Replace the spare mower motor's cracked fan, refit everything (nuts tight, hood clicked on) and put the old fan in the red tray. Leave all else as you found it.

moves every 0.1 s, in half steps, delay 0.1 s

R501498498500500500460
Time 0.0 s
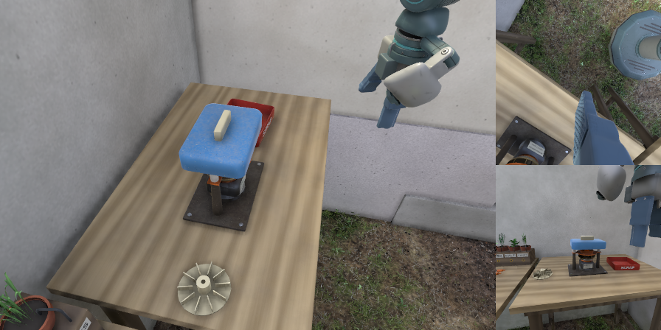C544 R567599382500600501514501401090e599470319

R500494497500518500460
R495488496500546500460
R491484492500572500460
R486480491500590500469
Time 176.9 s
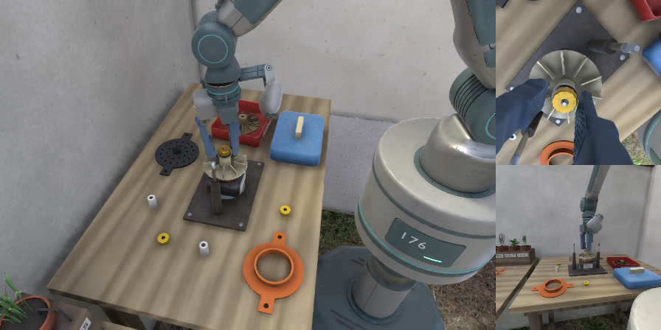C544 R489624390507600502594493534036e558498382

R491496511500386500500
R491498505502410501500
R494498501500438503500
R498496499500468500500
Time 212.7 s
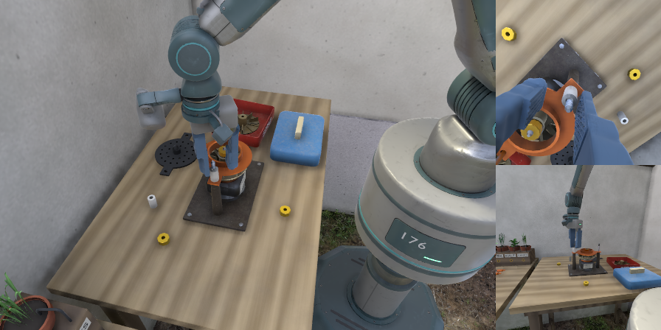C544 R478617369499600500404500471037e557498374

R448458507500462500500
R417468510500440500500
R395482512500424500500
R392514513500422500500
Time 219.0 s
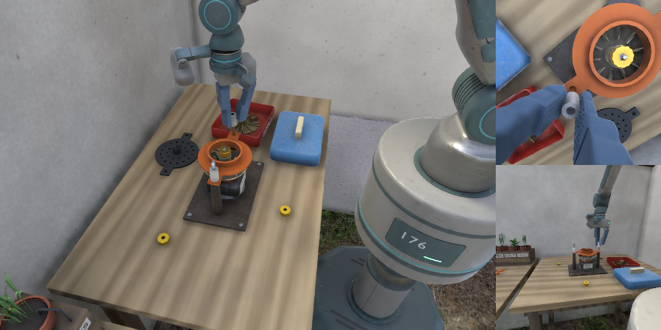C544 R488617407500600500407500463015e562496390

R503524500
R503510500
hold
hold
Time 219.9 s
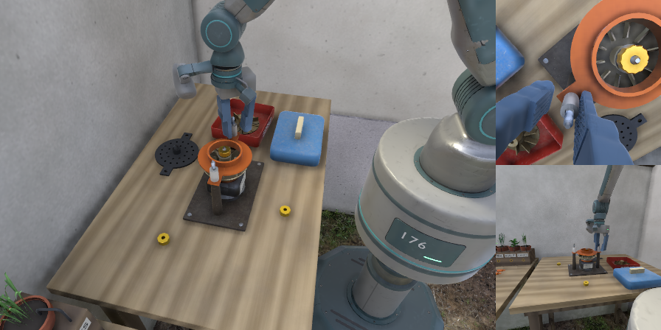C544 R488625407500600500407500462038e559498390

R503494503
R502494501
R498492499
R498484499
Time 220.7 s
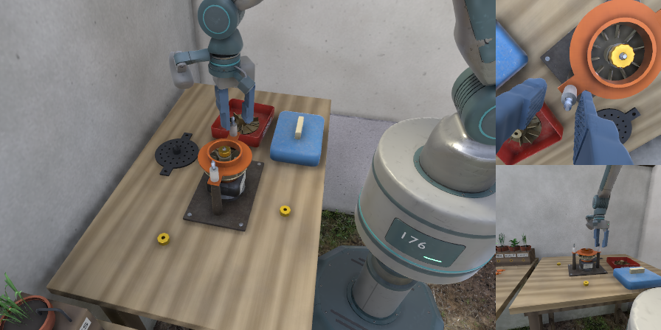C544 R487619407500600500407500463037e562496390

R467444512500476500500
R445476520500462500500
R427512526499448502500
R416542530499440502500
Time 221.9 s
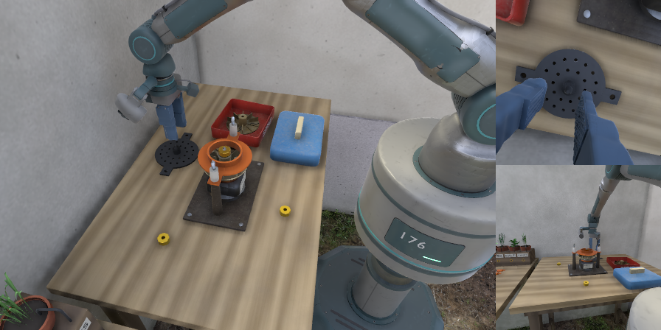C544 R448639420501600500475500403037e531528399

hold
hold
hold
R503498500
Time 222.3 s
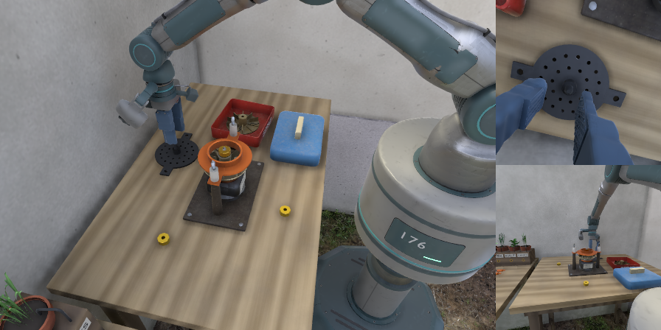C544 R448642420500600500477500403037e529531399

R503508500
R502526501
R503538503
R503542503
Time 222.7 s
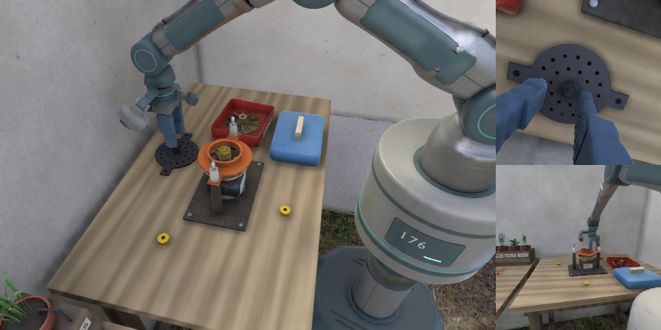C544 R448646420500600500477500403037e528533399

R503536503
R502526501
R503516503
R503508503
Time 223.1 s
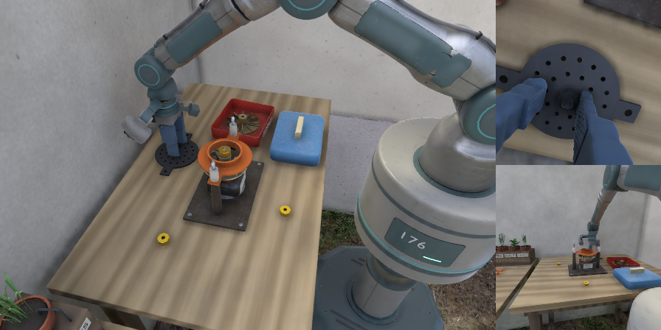C544 R448654421500600500477500403037e526537400

R505502504
hold
hold
hold
R502498501500500500463
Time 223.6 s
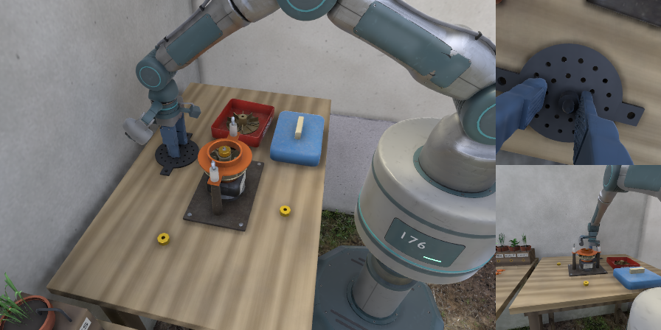C544 R448655421500600500477500403037e526538401

hold
R503498500
hold
hold
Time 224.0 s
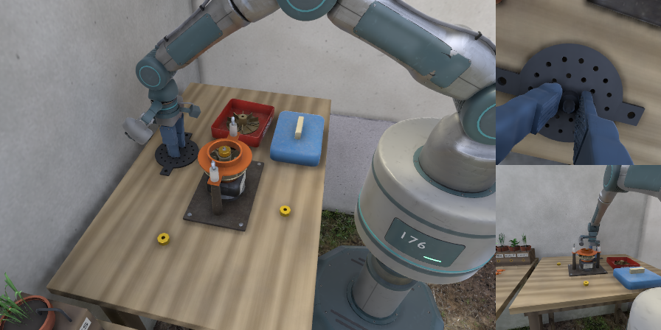C544 R448654421500600500477499403020e526538401

hold
R503488500
R503468500
R503436500
R507406498
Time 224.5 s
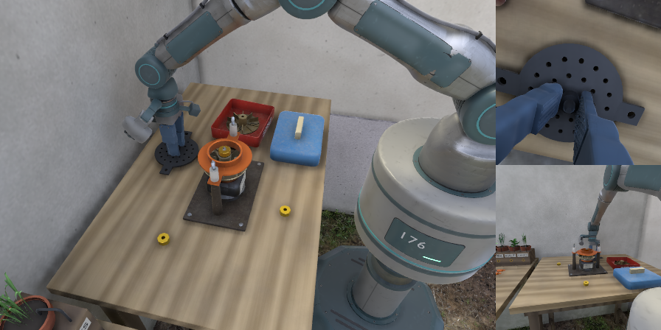C544 R448652421500600500477500403020e527536400

R513388493
R519380487
R526382477
R538390466
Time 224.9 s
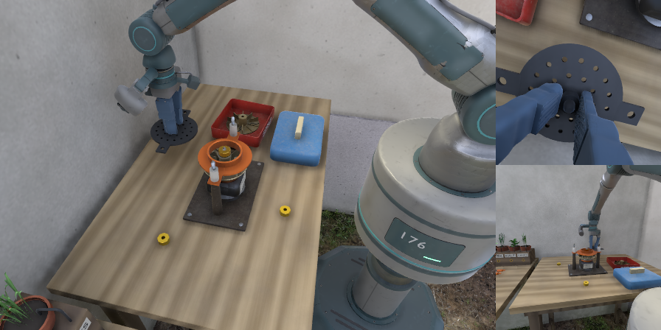C544 R450630419499600500477500403020e534523398

R552404452
R568420439
R578444429
R586470423
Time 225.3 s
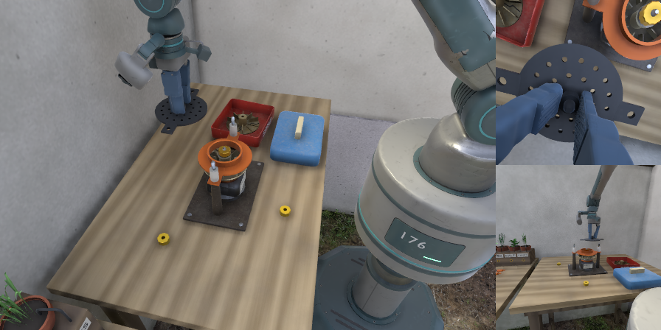C544 R458611411499600500477500403020e547507391

R587494421
R583510426
R568518439
R548518457
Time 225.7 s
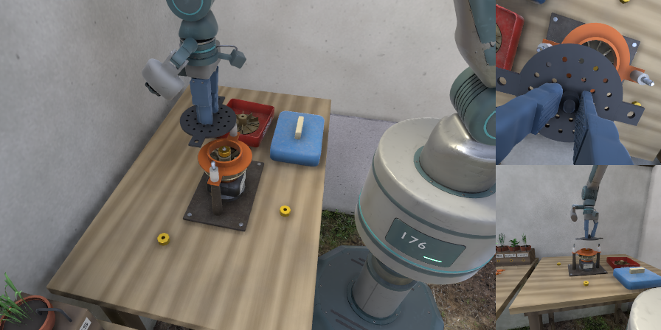C544 R476606394499600500477500403020e562496383

R529512477
R513504493
hold
R503496500
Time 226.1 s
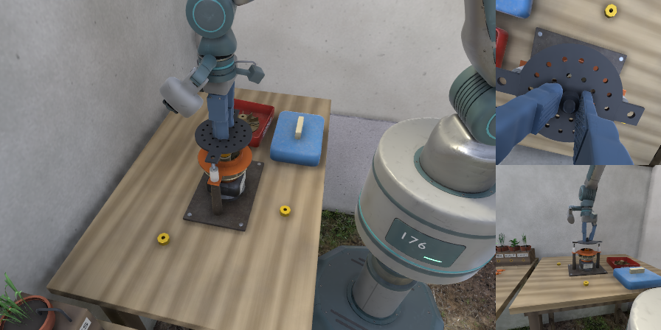C544 R484610386500600500477500403020e565494381

hold
hold
R502506501
R502514501
R502522501
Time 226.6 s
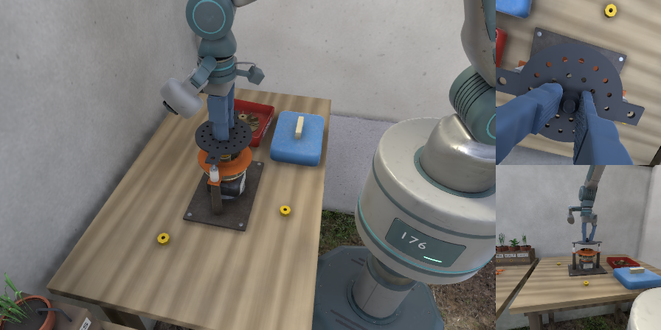C544 R484610386500600500477500403020e565494381

R503524500
R503522500
R502516501
R502508501
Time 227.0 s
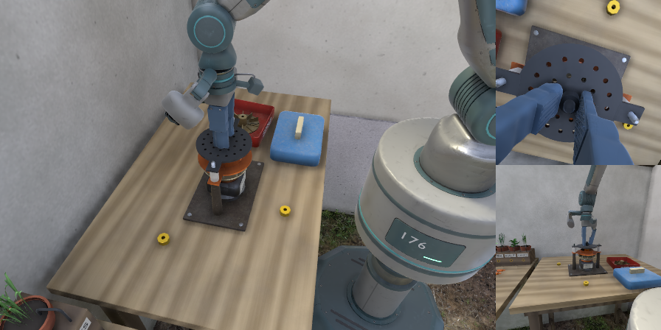C544 R484616386500600500477500403020e562495381

hold
R504500501
hold
R504500501503500500518
hold
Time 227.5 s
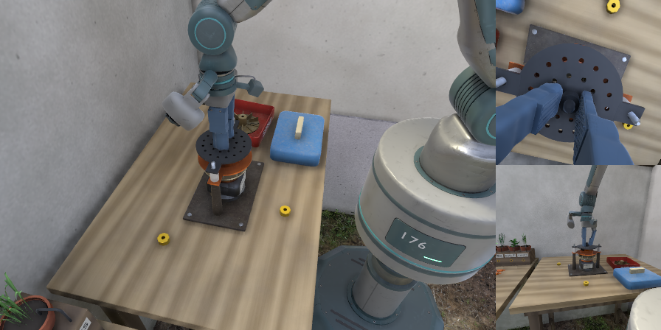C544 R484617386499600499477499403020e561496381

hold
hold
hold
R503496500
R503492497
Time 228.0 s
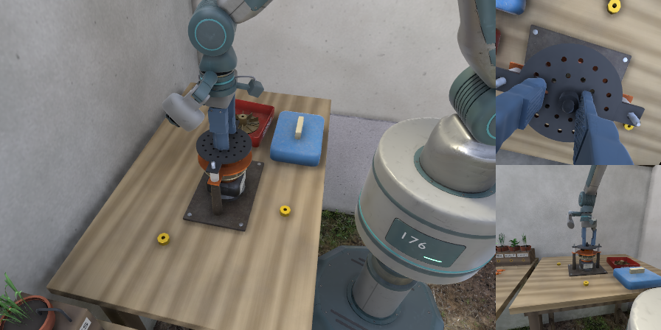C544 R484617386500600500477500403038e561496381

R503474497
R505454497500498500500
R519434492498486499500
R538426485497468500500
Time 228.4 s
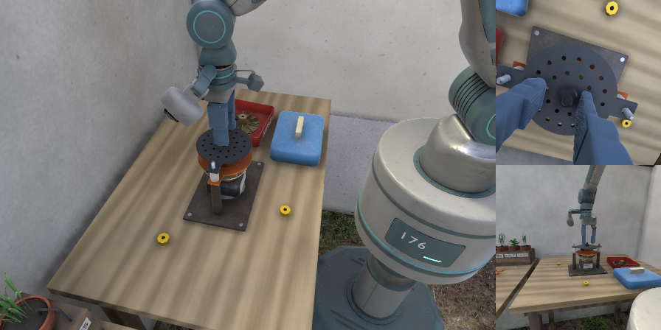C544 R484614386500600500477500403038e564494381

R570442471497444500500
R595474459497422500500
R602514454496414499500
R599546457495416496500
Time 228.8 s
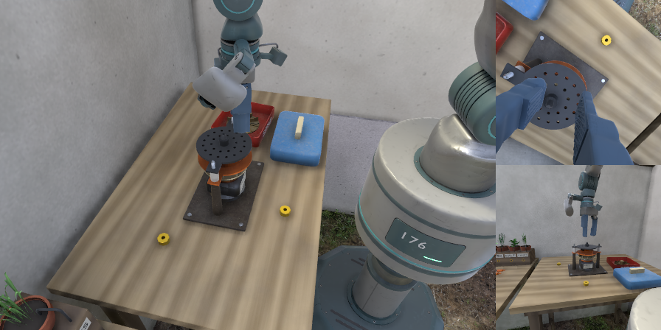C544 R495601381500600499509499400038e580487378

R586572464495424496500
R574588470497436497500
R559600475498452499500
R546608481498464499500
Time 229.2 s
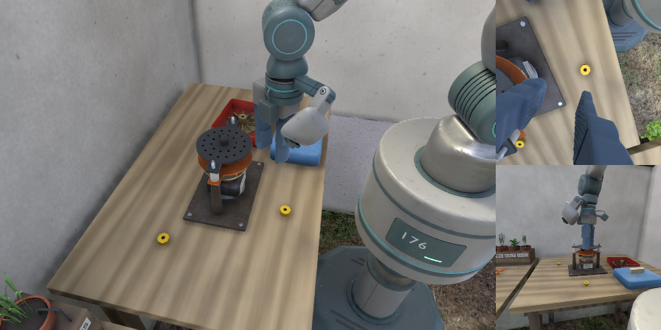C544 R516616371502600497568496427038e584486376

R532608490498476499500
R521600494498486499500
R513576497498492499500
R506548499
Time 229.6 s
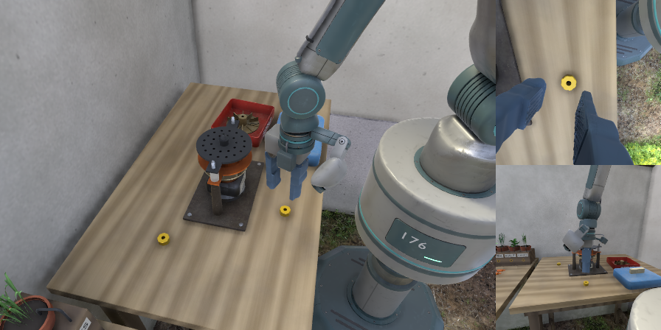C544 R523639368504600497581495442038e568492374

R503520500
hold
hold
R502510501
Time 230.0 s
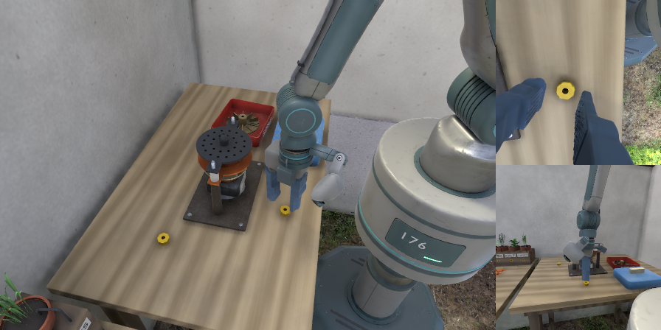C544 R524646367505600497582494443038e562496373

R500526503
R500532503
R500528500
R502520501
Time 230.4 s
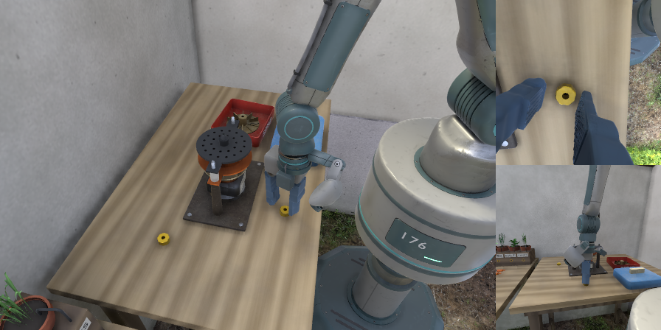C544 R523651368505600497582494443038e557499373

R502514501
R500508503
R499506502
hold
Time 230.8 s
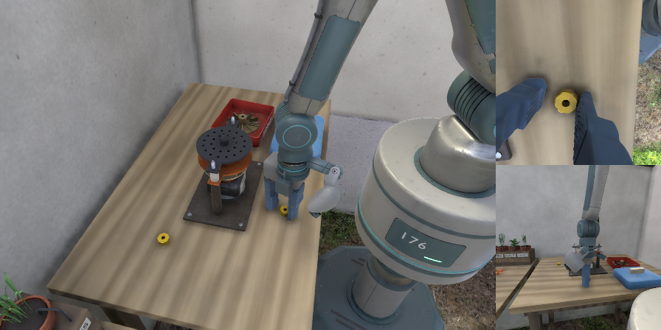C544 R523655368505600497582494443038e554501373

hold
hold
R502498501502500501462
hold
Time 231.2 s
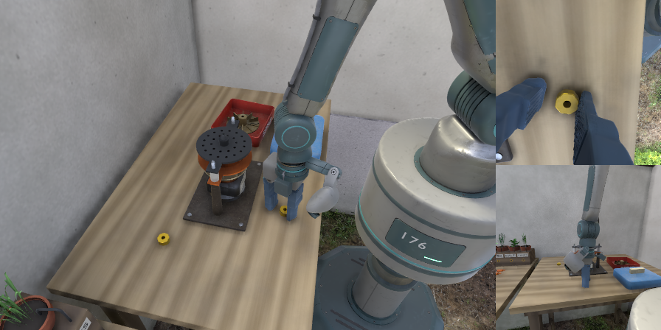C544 R523656368505600497582495443038e553502373

hold
hold
hold
hold
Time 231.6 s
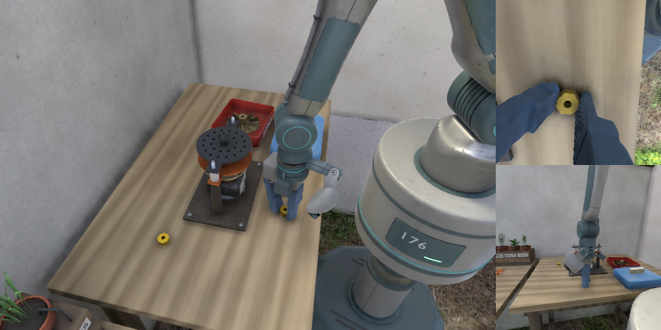C544 R523655368504600497582495443024e553501372

R503496500
R504476501
R503452503
R501418506500494500500
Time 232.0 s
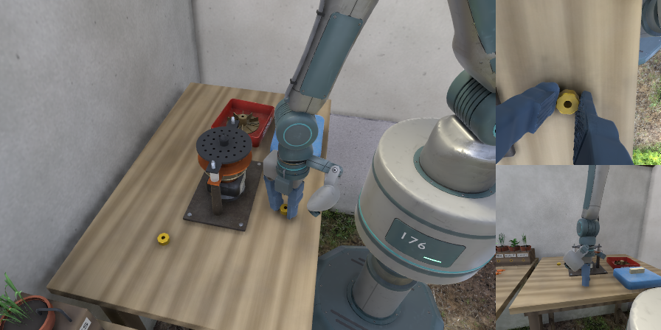C544 R523652368504600498582495443024e555500372

R495394509498488499500
R488382518498480499500
R482382529500468500500
R470388543500450500500
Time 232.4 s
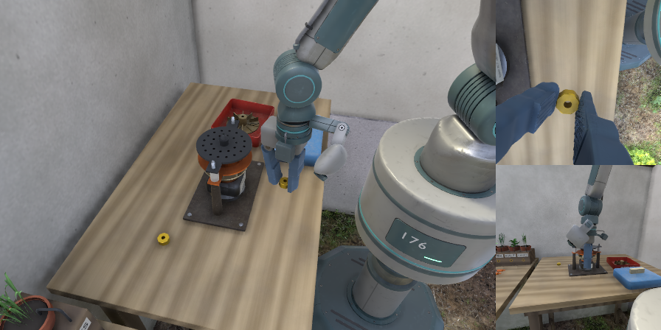C544 R521630371504600497588495453024e573490375

R460398555501434498500
R449418572501418498500
R440438583500406500500
R437462588502400501500
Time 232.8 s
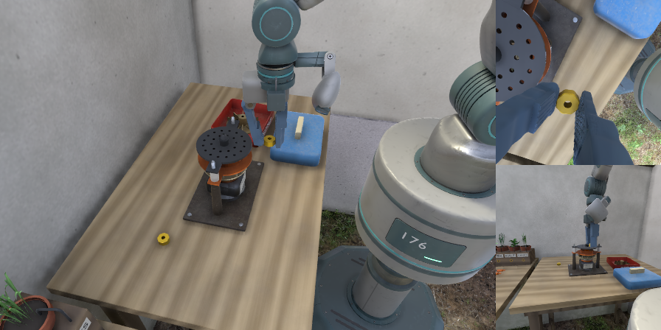C544 R513611382505600499600495496024e583486379

R435482589502398501500
R437502588502398501500
R440514583502406501500
R454520563502428501500
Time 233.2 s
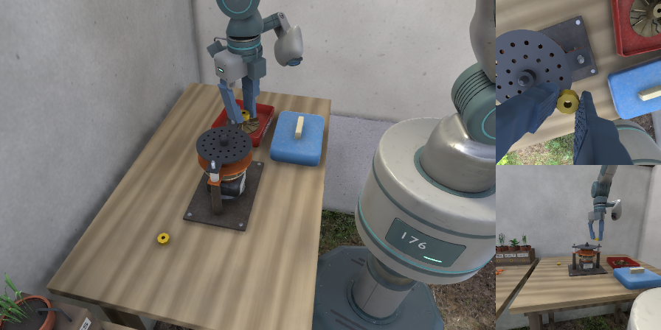C544 R497607403504600503569495572024e574489385

R472518541503452503500
R488510518502476504500
R498502506500492503500
hold
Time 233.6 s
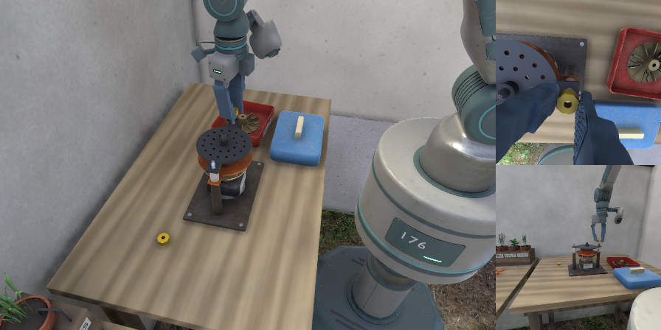C544 R491611410502600505545495589024e567493389

hold
R503508500
R503516500
R503518500
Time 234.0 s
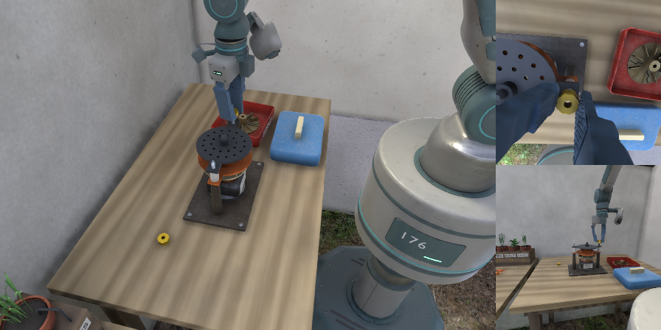C544 R491612410502600505544495590024e567493389

R502516501
R502514501
R502512501
hold
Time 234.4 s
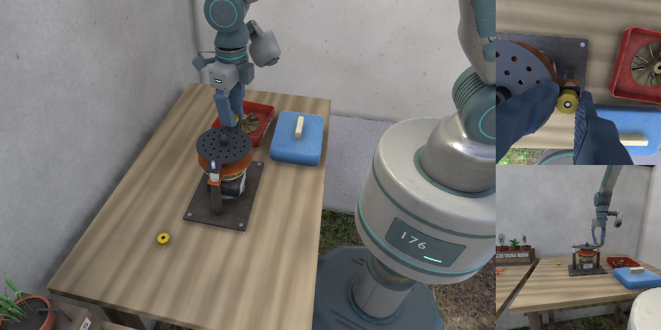C544 R491616410502600505544495590024e565495389

R503502500
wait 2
R504502498500528500500
R508502496500562500500
R509502492500588500500
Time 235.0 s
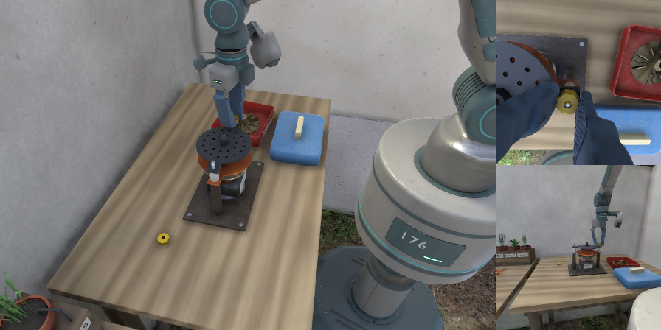C544 R491616410503600504551495586024e564495389

R508502491500606500500
R507502488500614500500
R504502488500616500500
R503502487500616500500
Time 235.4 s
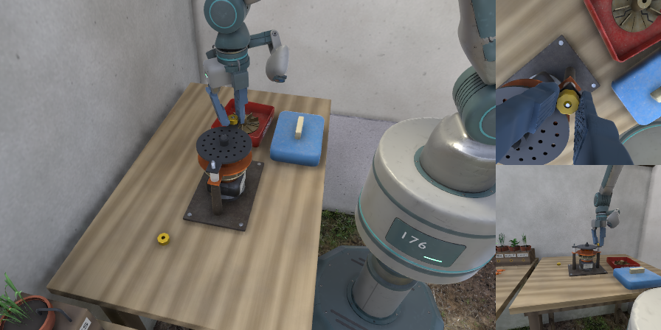C544 R493616408504600502596495529023e564495389

R500502487498616499500
R497500487498616499500
R495500491500614497500
R492500491498614499500
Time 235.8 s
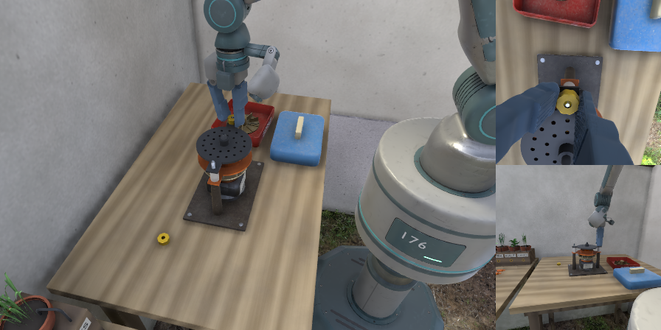C544 R492616406504600497583495445023e564495390

R491500492498616499500
R490500497498616499500
R488500498500616500500
R489500501500616500500
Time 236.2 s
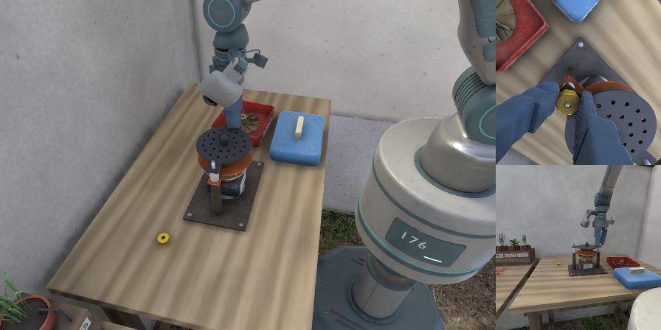C544 R490616404501600495513495401024e564495390

R489500504500616500500
R492500507500616500500
R492500509500616500500
R497500510500614500500
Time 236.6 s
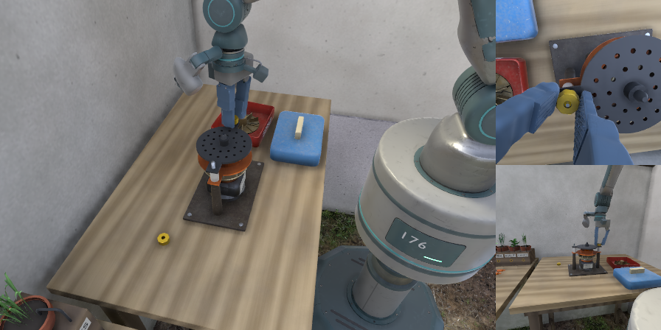C544 R488616405497600496432495427024e564495390

R498500512500614500500
R500500513500616500500
R503500513501616498500
R506500512501616498500
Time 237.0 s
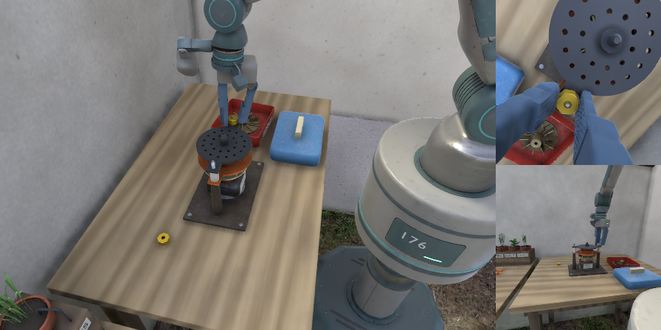C544 R487616408495600500400495504024e564495390

R508500512501616498500
R511500509501616498500
R512500507501612498500
R512500504501598498500
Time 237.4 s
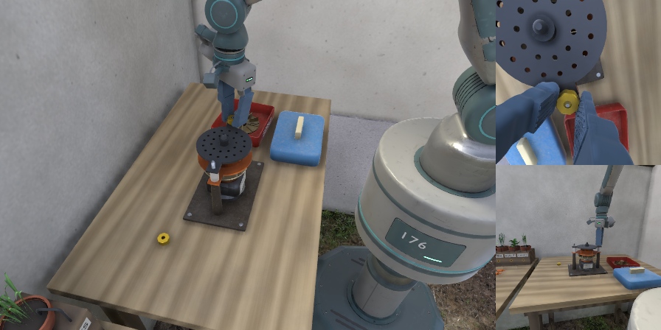C544 R488616410496600504438495579024e565495390

R510500503501576498500
R507500501501542498500
hold
hold
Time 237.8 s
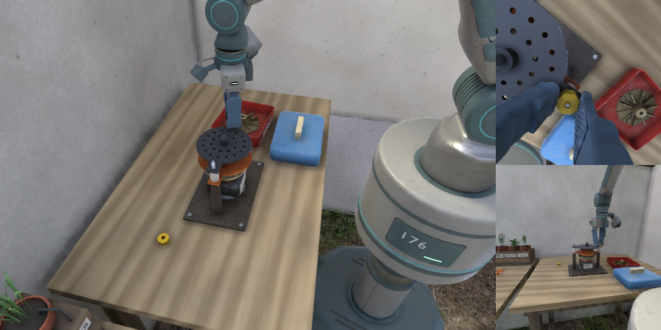C544 R489616411499600505487495599024e565495389

hold
R503500500500502500511
hold
hold
R503498500
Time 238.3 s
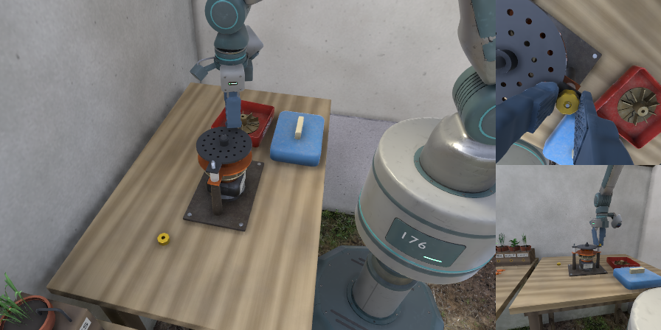C544 R489617411499600505490495599031e564495390

R502498501500488500500
R499496502500466500500
R494496501500436500500
R491496498500408500500
